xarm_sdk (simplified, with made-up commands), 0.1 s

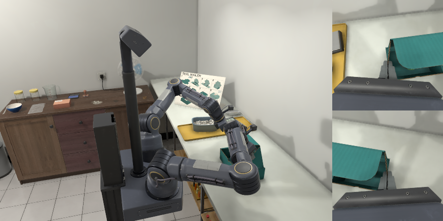R 530 -117 169, 55 7 -84, 22 -97 7, 1. L 531 121 168, 55 -8 -83, -23 -97 -6, 1. Base. Camera -96 -1046 935, 19 88 -43, 97 -23 -4
right.set_servo_cartesian([530.4, -117.5, 168.9, 175.4, -33.0, 15.5])
right.set_gripper_position(11)
left.set_servo_cartesian([531.5, 121.2, 168.3, -175.9, -33.2, -15.4])
left.set_gripper_position(11)
base.move(0.0, 0.0, 0.0)

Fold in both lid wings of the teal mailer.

right.set_servo_cartesian([527.2, -108.0, 167.0, 178.8, -34.5, 4.6])
right.set_gripper_position(1)
left.set_servo_cartesian([529.3, 111.5, 166.4, -178.6, -34.6, -5.4])
left.set_gripper_position(0)
base.move(0.0, 0.1, 0.0)
